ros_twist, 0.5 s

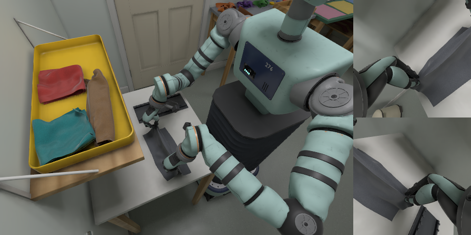R 483 -79 78, -19 4 -98, 98 4 -19, 0, tips 13 33 105, 19 42 106, 5 42 106. L 475 117 79, -19 -4 -98, -98 -2 19, 0, tips 13 -31 105, 18 -42 105, 4 -41 105. Base. Camera 583 335 709, -26 -53 -80, -91 41 3

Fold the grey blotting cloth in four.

right_twist: {linear: {x: -0.065, y: -0.003, z: 0.058}, angular: {x: 0.01, y: 0.31, z: -0.01}}
right_gripper: {position: 0.000}
right_thumb: {thumb_x: 0.000, thumb_y: 0.000, thumb_z: 0.000}
right_index: {index_x: 0.000, index_y: 0.000, index_z: 0.000}
right_middle: {middle_x: 0.000, middle_y: 0.000, middle_z: 0.000}
left_twist: {linear: {x: -0.061, y: -0.003, z: 0.060}, angular: {x: -0.04, y: 0.32, z: -0.04}}
left_gripper: {position: 0.000}
left_thumb: {thumb_x: 0.000, thumb_y: 0.000, thumb_z: 0.000}
left_index: {index_x: 0.000, index_y: 0.000, index_z: 0.000}
left_middle: {middle_x: 0.000, middle_y: 0.000, middle_z: 0.000}
cmd_vel: {linear: {x: 0.000, y: 0.000}, angular: {z: 0.000}}
